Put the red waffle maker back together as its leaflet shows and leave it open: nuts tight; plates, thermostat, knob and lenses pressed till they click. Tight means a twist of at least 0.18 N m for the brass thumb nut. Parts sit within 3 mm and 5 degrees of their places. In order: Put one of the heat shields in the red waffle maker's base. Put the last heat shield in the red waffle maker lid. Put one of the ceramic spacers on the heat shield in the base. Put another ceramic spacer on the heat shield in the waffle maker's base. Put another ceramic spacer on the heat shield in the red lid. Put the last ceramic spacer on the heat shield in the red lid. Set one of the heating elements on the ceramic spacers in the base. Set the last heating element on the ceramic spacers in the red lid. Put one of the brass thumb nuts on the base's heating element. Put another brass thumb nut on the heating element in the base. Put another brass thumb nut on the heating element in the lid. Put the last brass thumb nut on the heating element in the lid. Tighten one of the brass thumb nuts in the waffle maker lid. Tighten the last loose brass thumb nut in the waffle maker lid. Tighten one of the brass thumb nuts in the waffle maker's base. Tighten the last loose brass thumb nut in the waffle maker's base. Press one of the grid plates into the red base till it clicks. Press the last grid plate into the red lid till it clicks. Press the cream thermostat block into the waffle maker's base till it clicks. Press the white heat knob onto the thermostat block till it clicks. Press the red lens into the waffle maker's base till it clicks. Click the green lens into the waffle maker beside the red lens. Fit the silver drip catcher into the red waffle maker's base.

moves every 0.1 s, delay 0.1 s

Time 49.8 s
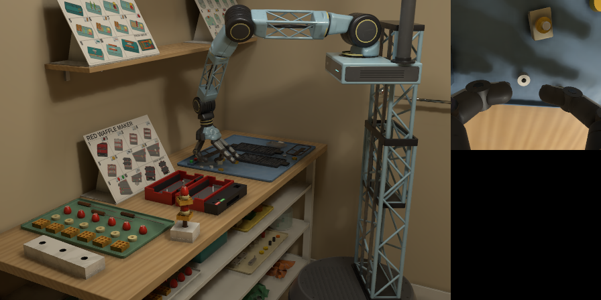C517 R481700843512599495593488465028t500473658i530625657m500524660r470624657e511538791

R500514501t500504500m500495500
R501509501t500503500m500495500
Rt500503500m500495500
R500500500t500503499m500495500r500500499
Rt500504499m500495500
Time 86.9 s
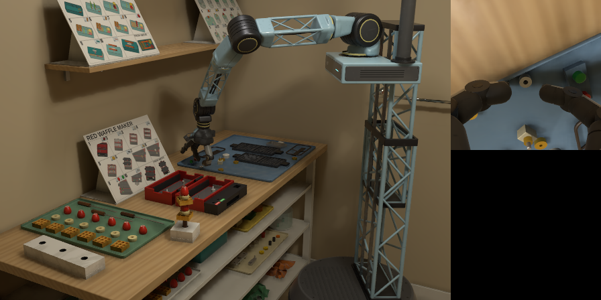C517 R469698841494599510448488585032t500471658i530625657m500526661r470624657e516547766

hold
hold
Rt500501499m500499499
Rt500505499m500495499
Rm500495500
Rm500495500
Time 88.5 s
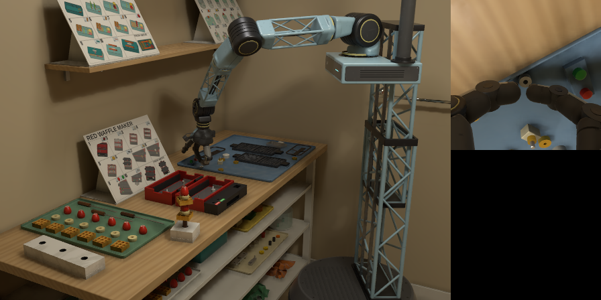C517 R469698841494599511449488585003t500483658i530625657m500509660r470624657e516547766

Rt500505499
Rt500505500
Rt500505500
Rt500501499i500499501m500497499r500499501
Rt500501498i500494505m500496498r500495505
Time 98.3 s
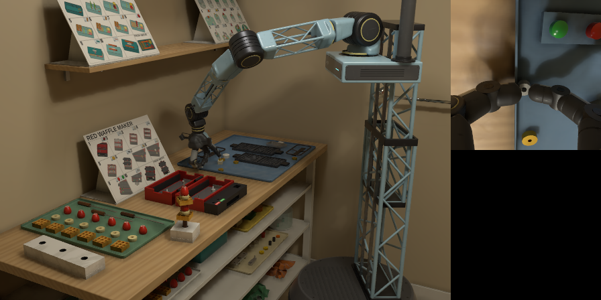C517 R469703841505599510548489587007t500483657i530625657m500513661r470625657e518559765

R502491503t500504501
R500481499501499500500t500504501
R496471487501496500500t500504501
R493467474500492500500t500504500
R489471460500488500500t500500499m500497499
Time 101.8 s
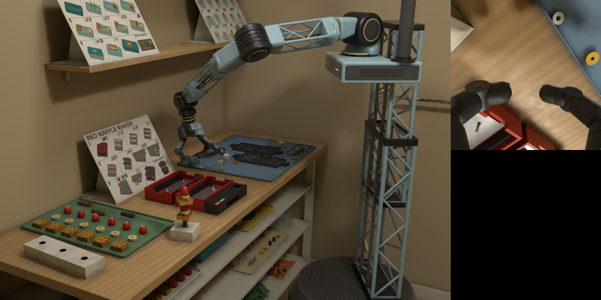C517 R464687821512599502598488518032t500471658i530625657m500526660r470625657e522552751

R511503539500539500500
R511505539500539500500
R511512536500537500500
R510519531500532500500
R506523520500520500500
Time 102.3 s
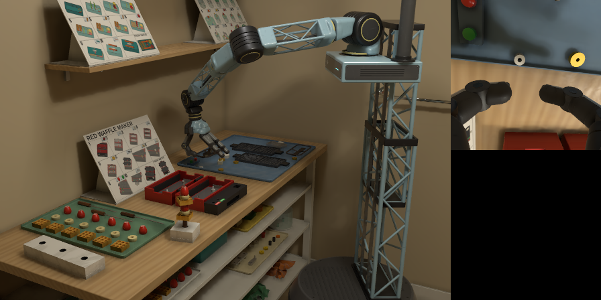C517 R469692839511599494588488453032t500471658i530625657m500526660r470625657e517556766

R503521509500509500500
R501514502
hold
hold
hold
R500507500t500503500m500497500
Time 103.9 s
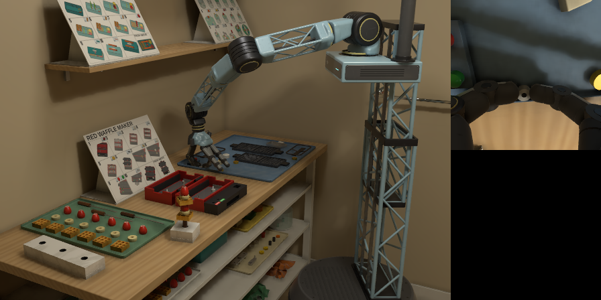C517 R470705842508600495584490447010t500480659i530625657m500514661r470625657e517565771

Rt500502498i500497502m500495497r500497502
Ri500496504r500496504
Rt500504498i500496504m500494497r500496504
Ri500493505r500494505
R500498500i500497502r500497502
R500496500i500499501m500494497r500499501
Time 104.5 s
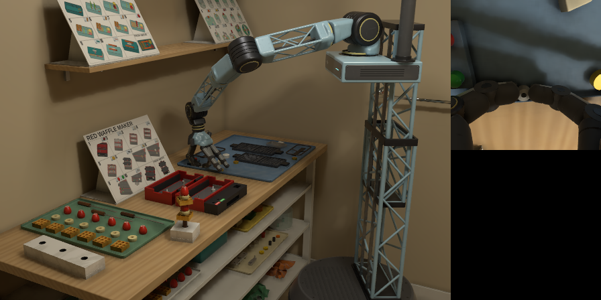C517 R470705842508600495584490447010t500480658i530616664m500513660r470617664e517565771

R501491502t500505498i500503498m500493497r500502498
R502488503t500505497i500501499m500492496r500500499
R501490503i500496503m500493497r500496503
Ri500495504r500492505
Rt500505498i500493504r500492505
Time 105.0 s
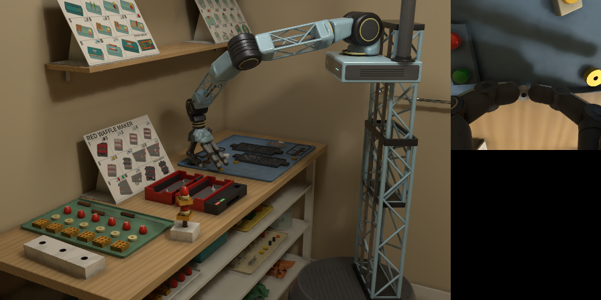C517 R470701843508600495584490447009t500480658i530614666m500513660r470614666e517562771

Ri500496503r500492505
Ri500498501r500492505
Rr500492505
hold
Ri500497502r500497501
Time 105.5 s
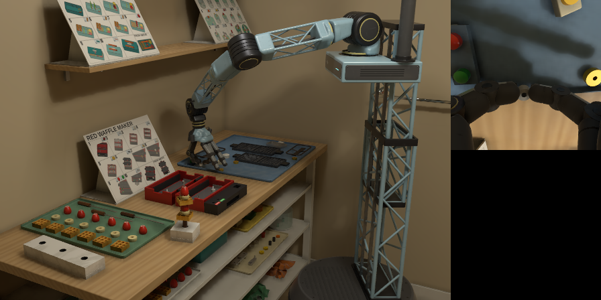C517 R470701843508600495584490447009t500481658i530607670m500513660r470600674e517562771

Ri500495503
hold
Ri500498501r500497501
Ri500499501r500496501
hold
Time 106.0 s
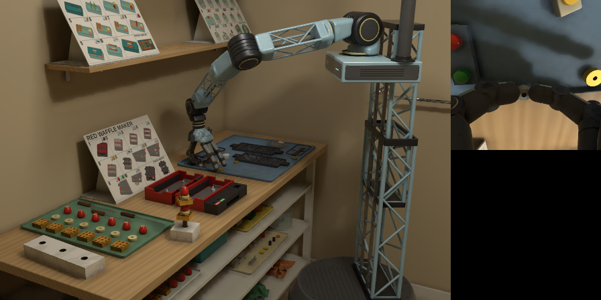C517 R470701843508600495584490447009t500481658i530603673m500513660r470596676e517562771

R501498500
R501495500i500504498
R500487499
R498478497500497500500
R494473486500486500500e504483480
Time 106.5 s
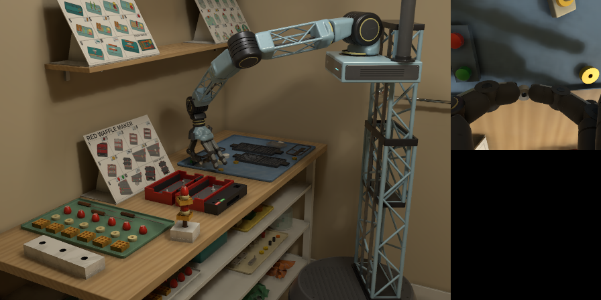C517 R470696843508600495585490448009t500481658i530605672m500513660r470594676e516558769

R492474474500473499500
R489481464500464499500t500505497i500503498m500492496
R487488461500461499500t500506497m500490495
R488496460500460499500t500507496m500489494
R487497460500459499500m500488493
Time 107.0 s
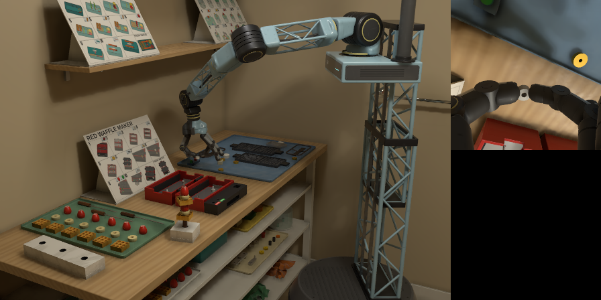C517 R465687826510599500599490505009t500481658i530606672m500513660r470594676e521553755

R487497460500460499500t500508495m500486492
R488497460501460499500t500509494m500485491
R488498460501460499500e514499473
R488498460500460499500e514498475
R488498461500460499500e514499476
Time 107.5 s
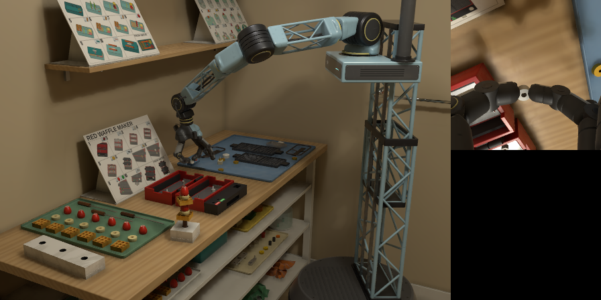C517 R458686806509599509571487570009t500481658i530606672m500513660r470594676e527552741

R488498461500460500500e514495477
R488497460501460500500
R489498460501460500500
R490502463501462500500
R490505467500466500500
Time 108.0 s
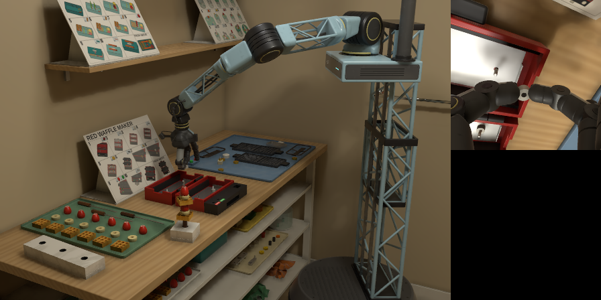C517 R452686786501599514508486599009t500481658i530606672m500513660r470594676e534549731

R494511477500477500500
R497517488500488501500
R499514497500495501500
hold
Rt500508495i500502499m500487492
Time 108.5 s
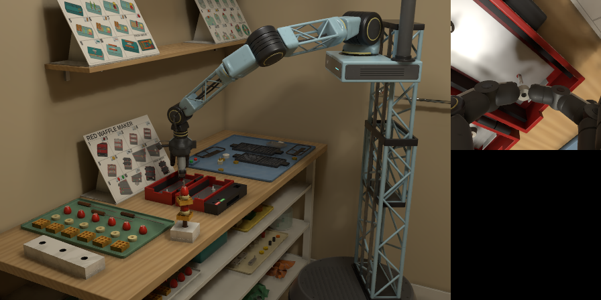C517 R450691780498599514484486598009t500481658i530606672m500513660r470594676e535552730

Rt500506497m500491495r500499501
Rt500504497m500493496
R500502500r500500501
R500504500
R501506500
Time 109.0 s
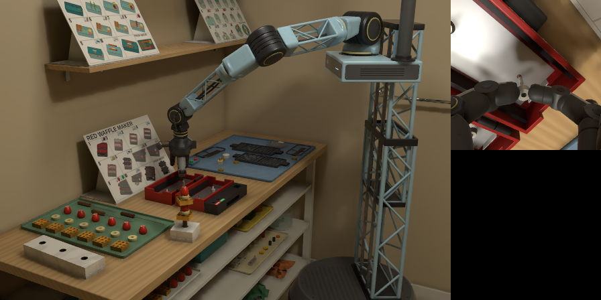C517 R450692779497599514485486598009t500480658i530608671m500513660r470594677e535553730

R500506500
R501506500
R501506500
R501506500
R500506501
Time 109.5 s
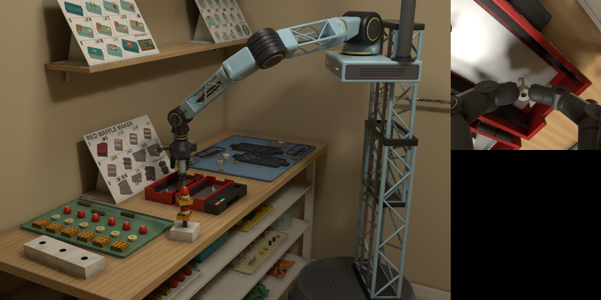C517 R450695779497599514485486598009t500480658i530608671m500513660r470594677e535555731

R500506501
R500506500
R500505500
R500505500
R500505500
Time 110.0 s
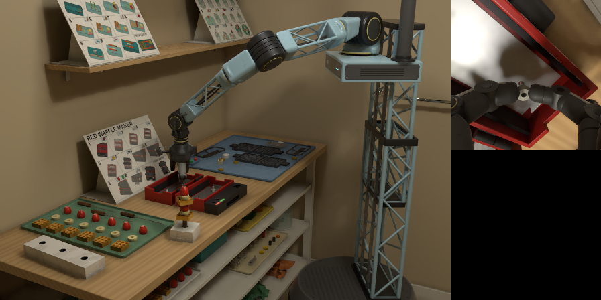C517 R450698779497599514485486598009t500480658i530608671m500513660r470594677e534557732

R500505500
R500505500
R500505501
R500505501
R500505500
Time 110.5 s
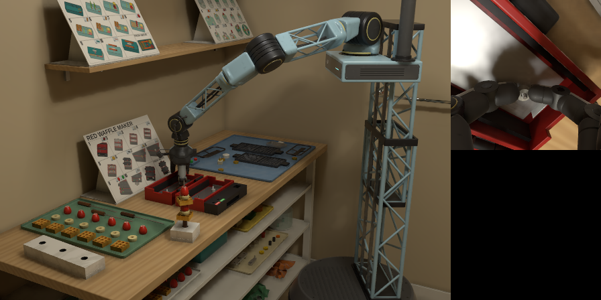C517 R450701780497599514485486598009t500480658i530608671m500513660r470594677e534560732

R500505500
hold
hold
hold
hold
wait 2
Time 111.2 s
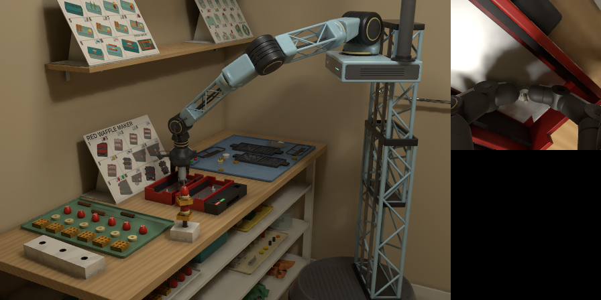C517 R450702779497599514485486598009t500480658i530608671m500513660r470594677e534561733

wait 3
R500499500t500503499m500496498
Rt500501500m500499500
R500498500t500499500m500501500
R501498500
R500497500t500498500m500502500
R500495500t500497500i500506496m500505500r500510495
R500488500t500494500i500509494m500508500r500517491
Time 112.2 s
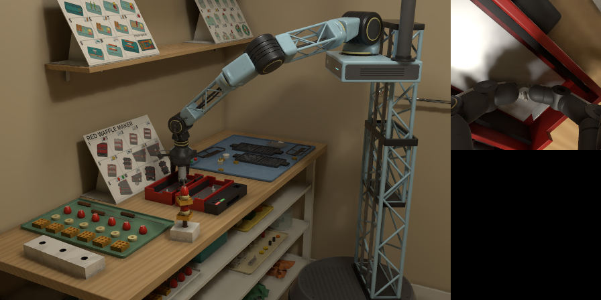C517 R450701779497599514485486598012t500479658i530608670m500514660r470595677e534559732

R500481500t500495500i500512491m500507500r500521487
R500472500t500498500i500510492m500505500r500519487
R500467500i500509492
R500470500i500505495r500508493
R500478500i500504496r500504496
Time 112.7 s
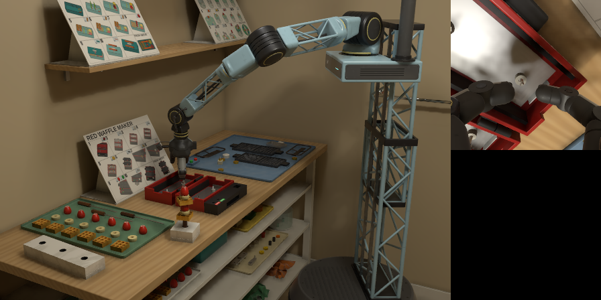C517 R450688779497599514485486598024t500475658i530621660m500522660r470621660e535549729

R500489501i500505496r500503497
Ri500505496
Ri500504496
hold
R500498501t500499500i500502498m500502500
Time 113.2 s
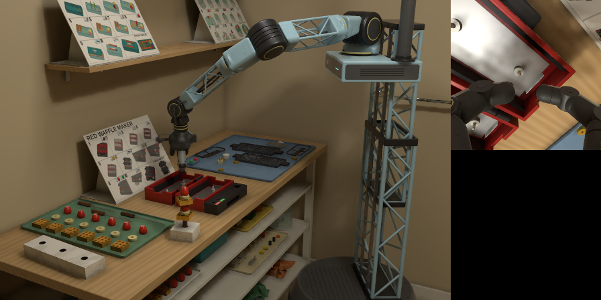C517 R450684779497599514485486598024t500475658i530623659m500523660r470624657e535547729

R501491504500501500500t500495500i500503497m500505500
R502484510500502499500t500492500m500508500
R505484521499505499500t500489501i500504496m500510500
R507489532499508499500t500488505m500511505e491493511
R508496539499509499500t500488510i500503497m500512510
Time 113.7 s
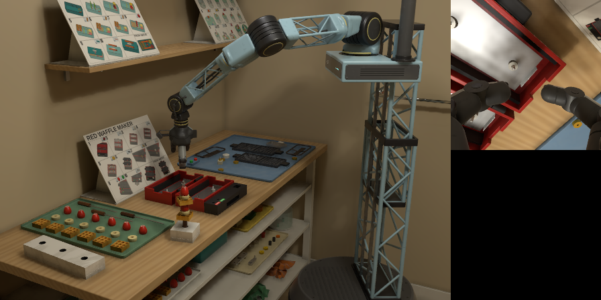C517 R452679785499599513489487599042t500466659i530621660m500532661r470624657e533542731

R508500539499509498500t500488514m500512514
R509500539499510498500t500489513m500509512
R509501539499510499500t500489508m500510507
R509501539499509499500t500489503i500503497m500510503
R508501539499509499500t500489500m500511501
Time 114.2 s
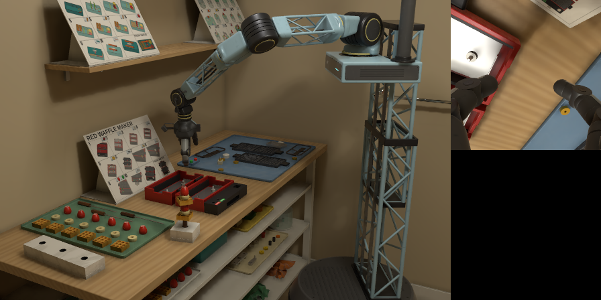C517 R456679805503599511506489599079t500448676i530620661m500550677r470624657e527541741

R508501539499509499500t500489500m500511501
R509501539499509499500t500489500i500503497m500511500
R509501538499510499500t500489500m500511500
R509501538499510499500t500491500i500503497m500509500
R509501539499509499500i500507494e489504525
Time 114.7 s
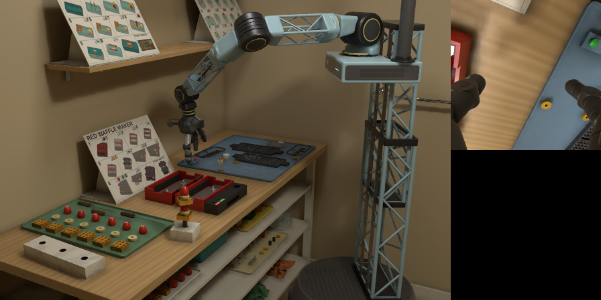C517 R461680825506599508522490597112t500431676i530618663m500567678r470624657e521542754

R509501539498509499500e489504526
R509501539498509499500i500508493
R508501539498509499500i500503497
R509501539499509499500
R509501539499510500500
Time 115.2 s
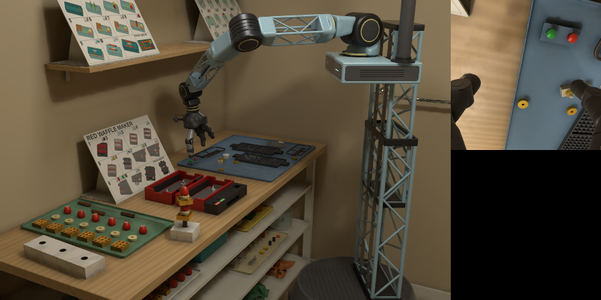C517 R465680845509599504537493592120t500428676i530625657m500570678r470624657e515544769

R509501538499510500500
R509501539498510500500
R509501539498509499500
R509501539498509500500
R509501538499509500500
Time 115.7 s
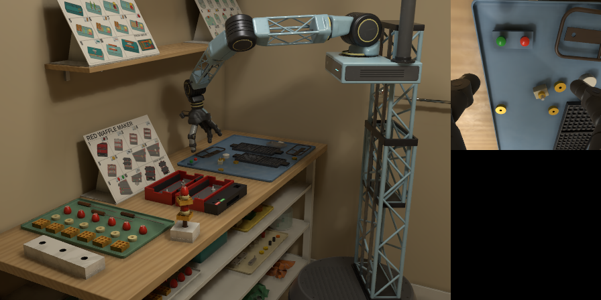C517 R470681864510599500553495585120t500427676i530625657m500570678r470624657e512546786

R509501539499509500500
R509502539499509500500
R509503539498510500500e499510534
R509505538498509500500
R509508537498509500500
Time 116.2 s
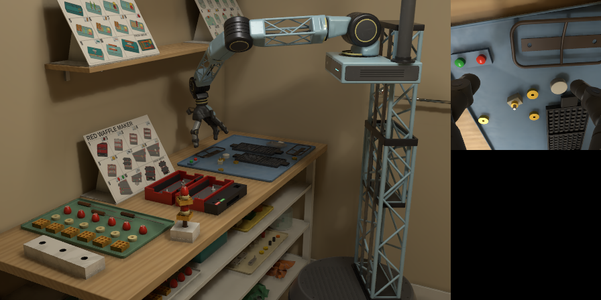C517 R474682884510599495566497575120t500427676i530625657m500570678r470624657e511550803

R508514535499509500500
R508519530499508500500
R505521519
R502520508
R500513501
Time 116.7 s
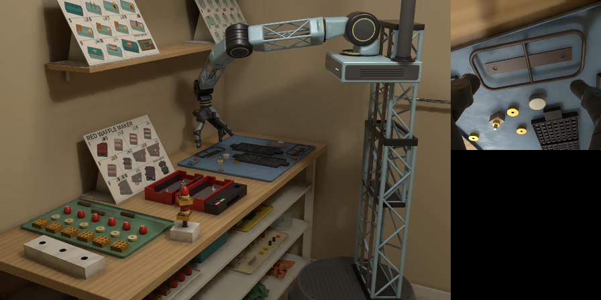C517 R478690898510599492575498567120t500427676i530625657m500570678r470624657e513558817

hold
hold
R500499500
R500501500t500498500m500502500
R500508500t500494500m500506500
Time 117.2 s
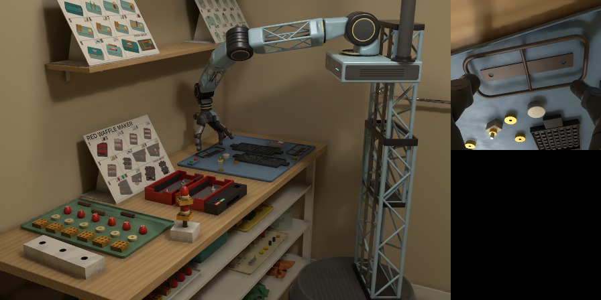C517 R478692898510599492574498567120t500427676i530625657m500571678r470624657e513559817

R500516500t500491500m500509500
R501519501t500491500m500509500
R500518501500500501500
R501512500t500496499
Rt500498500m500503499
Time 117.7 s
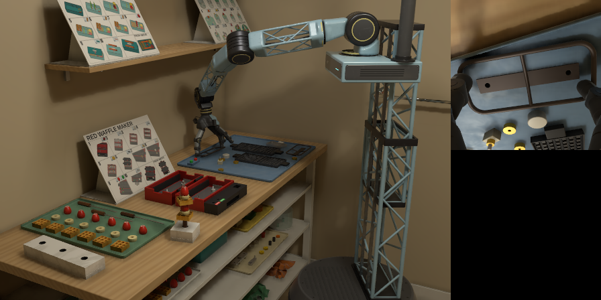C517 R478699899508599491574500567139t500416676i530625657m500579679r470624657e514563821

Rt500499500m500504499
Rm500505498
Rm500506498
hold
Rm500507498
hold
Rm500507498
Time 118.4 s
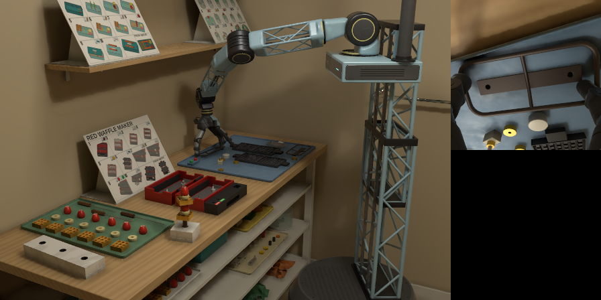C517 R477699899507599490575501567140t500417676i530625657m500580678r470624657e514563821

Rm500508498
Rm500508497
R501504499m500508497
R502502499m500508497
R502498499m500509498
R501493500
R501484499m500509497
R500475495m500502499
R499469479501499499500m500495501
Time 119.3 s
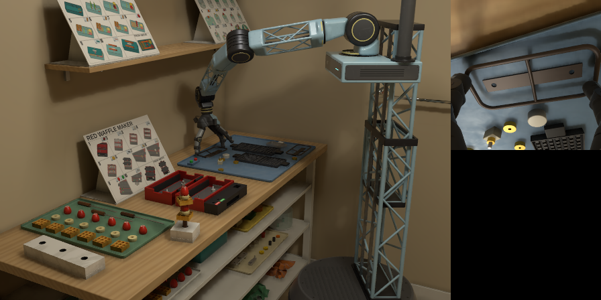C517 R478695898508599492575499567150t500416676i530625657m500588676r470624657e513559817

R499468461t500501500m500494502
R499475444t500501500m500495502
R500483436500499499500
R500492432
R499495431500498499500m500499500e505487443
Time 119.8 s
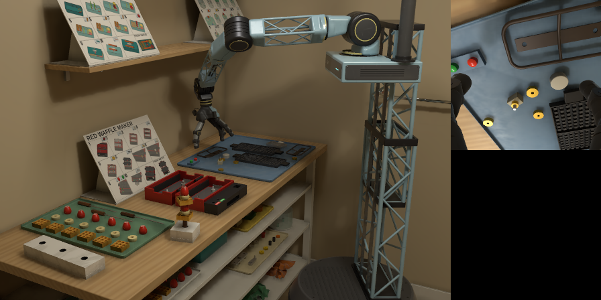C517 R478682875509599493574499568143t500416676i530625657m500583678r470624657e511544792

R500498430e507490443
R500498430e510489447
R500498431499499499500e512489450
R499498432e514488452
R500499432499498500500e516489453
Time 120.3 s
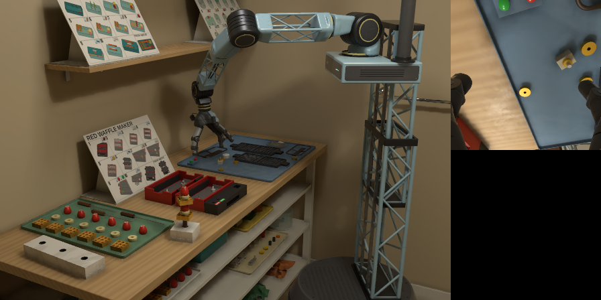C517 R477681839509599493572498569142t500417676i530625657m500582678r470624657e517538765

R500499431e518492453
R500498431500499500500e520491454
R499498431500499499500e521491457
R500499432e522494459
R500498432500498500500e524494459
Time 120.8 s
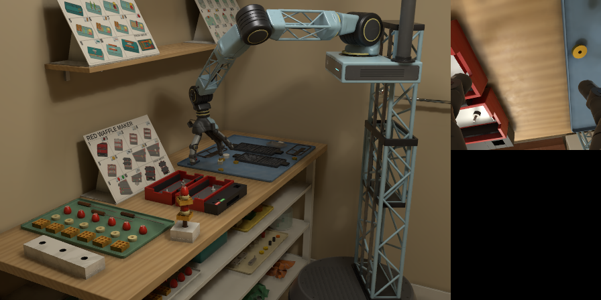C517 R477681804510599493571498571142t500417676i530625657m500582678r470624657e527534741

R500498432e524495462
R500498431e525495464
R500499432499499500500e525499466
R500499433
R500502436499498500500
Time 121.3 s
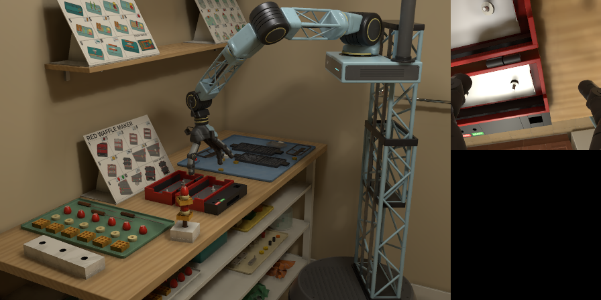C517 R477680769510599493569498572142t500417676i530625657m500582678r470624657e540532723

R500507443
R499513462
R500516482500500500500
R500512495
hold
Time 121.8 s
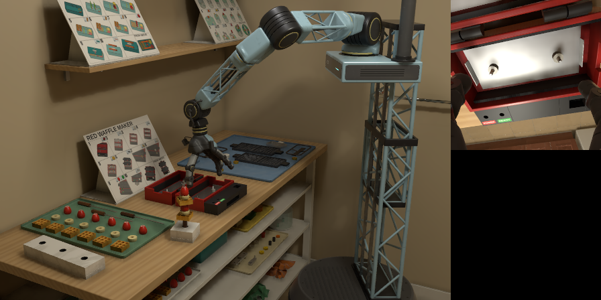C517 R477685749510599494568498573142t500416676i530625657m500582678r470624657e546537716

R500500500
hold
R500498501t500501500m500498500
R500491505t500505500m500495500
R500483513t500508500m500492500
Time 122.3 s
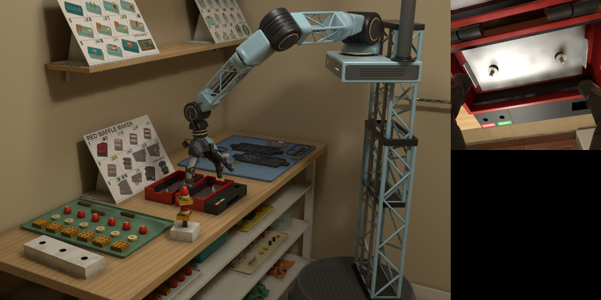C517 R477685748510599493568498573140t500417676i530625657m500580678r470624657e545536717

R500484532t500509500m500495500
R501490550500501500500t500502500m500496500
R501497563t500500499m500496500e478497526
R501500567t500501500e476501530
R502502568500501499500t500503500e475503533
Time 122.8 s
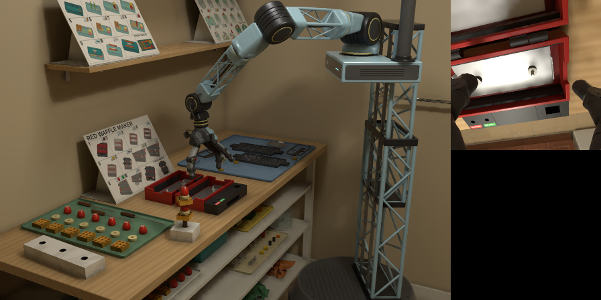C517 R477680770510599493569499572125t500424676i530625657m500572678r470624657e537532727

R501501568t500502501i500499501m500496501e475504535
R501501568500502500500t500508501i500495505m500486501r500495504e476505536
R502502568t500502500i500501500m500501500r500501500
R502502567i500501499m500504499
R501501567501501500500
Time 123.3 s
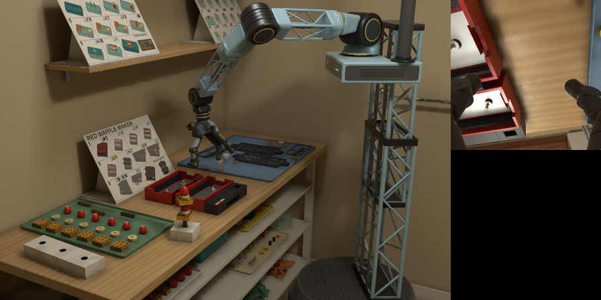C517 R478681804510599492570499571113t500429676i530624658m500566679r470623658e525534746

R501501568501502500500i500501499
R501501568500502500500i500503497e482512543
R502502568e483512546
R502502567500501500500e485512547
R501501567
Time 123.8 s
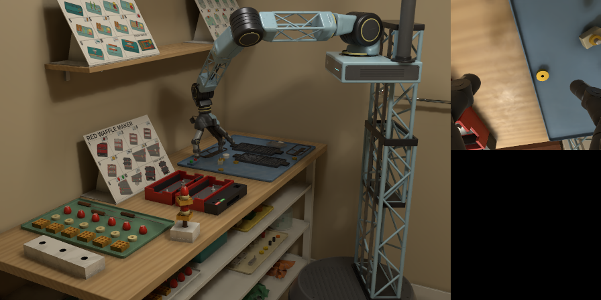C517 R479681839510599492572499570119t500428676i530622659m500570678r470625657e515539770

R502502567501502500500
R501501567
R502502567
R502503568500501501500
R502506566
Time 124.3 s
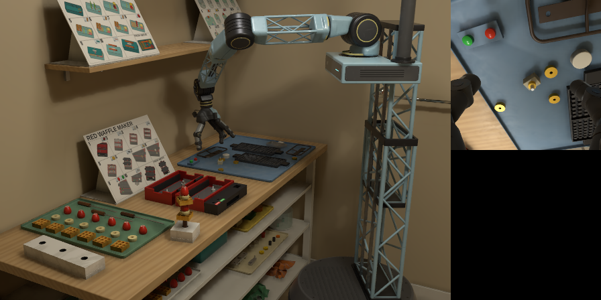C517 R480682873510599492573498568119t500428676i530622659m500570678r470625657e511546797

R501512560500502500500
R501518550
R501522531
R501522513
R500514501
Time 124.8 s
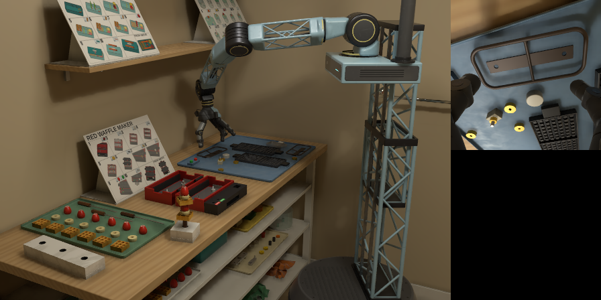C517 R480690898510599491574498567119t500428676i530622659m500570678r470625657e512557817

R499505499
hold
hold
R500506501
R500512502500499501500
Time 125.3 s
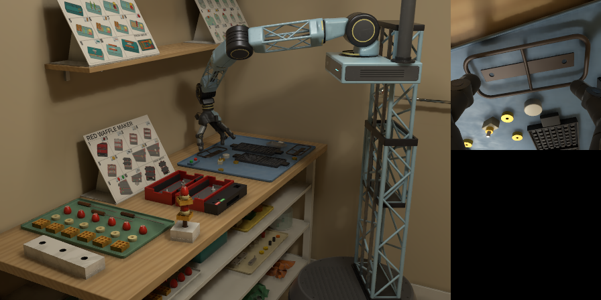C517 R480693898510599492575498567119t500428676i530622659m500570678r470625657e512558817

R501515502
R501513501
R500511499
R500510499e502511499
R500507500e502509498
